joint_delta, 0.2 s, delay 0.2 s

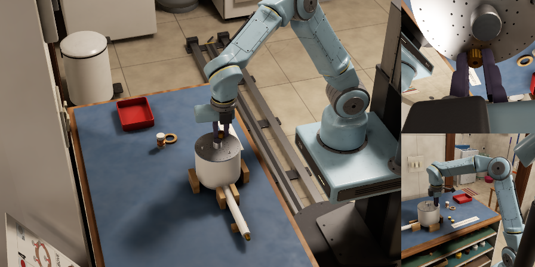R joints 7 24 41 91 -41 85 -70, 518 181 1036, 0 0 -100, 99 -13 0, 16. Torso joints 427. Camera 911 1550 2172, -18 -76 -62, -97 26 -3

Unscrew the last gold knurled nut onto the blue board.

R570527606500438519060484 T499
